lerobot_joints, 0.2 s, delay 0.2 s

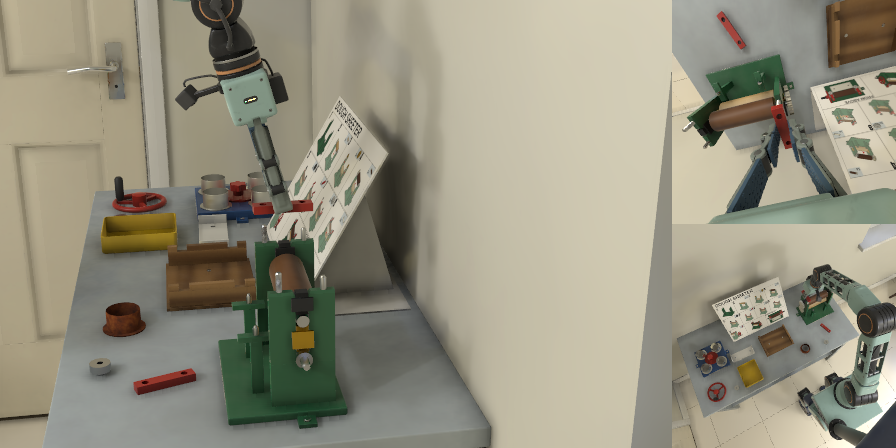R joints 17 28 10 94 -4 44 -8, 609 -90 239, 26 0 -97, -2 100 -1, 17. Torso joints 404. Base. Camera 477 -1395 658, 15 93 -33, 99 -16 -1
{"j1.pos": 17.5, "j2.pos": 27.8, "j3.pos": 9.9, "j4.pos": 93.7, "j5.pos": -3.5, "j6.pos": 44.0, "j7.pos": -8.4, "grip.pos": 12, "t1.pos": 403.9, "forward.pos": 0.0, "left.pos": 0.0, "turn_left.pos": 0.0}

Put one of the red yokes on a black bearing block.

{"j1.pos": 17.4, "j2.pos": 28.2, "j3.pos": 9.8, "j4.pos": 94.4, "j5.pos": -3.4, "j6.pos": 42.4, "j7.pos": -7.8, "grip.pos": 0, "t1.pos": 404.0, "forward.pos": -0.1, "left.pos": 0.0, "turn_left.pos": 0.0}
